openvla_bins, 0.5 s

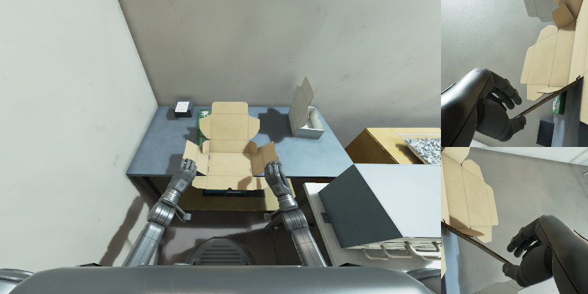R 235 92 662, 26 -57 78, -69 -68 -26, 17, tips 15 29 125, 21 62 126, 4 60 125, -12 60 122, -28 60 109. L -146 88 667, -12 -48 87, -73 63 25, 17, tips 15 -30 124, 21 -62 125, 4 -63 125, -12 -61 121, -28 -63 109. Base. Head 0 50. Camera 664, 0 -64 -77

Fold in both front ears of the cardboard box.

113 181 117 122 82 174 77 128 125 128 128 132 127 128 134 128 128 133 128 128 134 128 142 182 116 126 166 75 80 128 132 129 128 124 128 128 123 128 128 123 128 128 124 128 128 128 128 128 128
